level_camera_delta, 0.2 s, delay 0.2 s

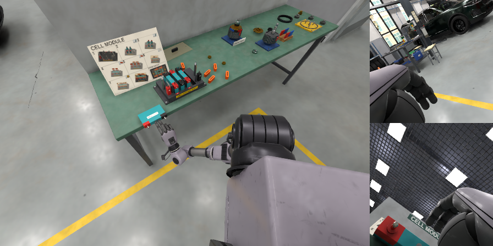R -151 691 400, -54 0 84, 0 -100 0, 43, tips 15 18 124, 23 76 125, 5 76 125, -11 40 66, -27 38 60. L -120 730 -325, -27 94 19, 95 29 -9, 42, tips 15 -18 124, 23 -75 125, 5 -75 125, -13 -76 122, -34 -76 109. Base. Camera 1507, 0 86 52, 100 0 0

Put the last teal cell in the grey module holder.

R487499523499499500501t500499500i500500500m500500500r500500500l500500499 L500500500500500500501t500500500i500500500m500501500r500500500l500500500
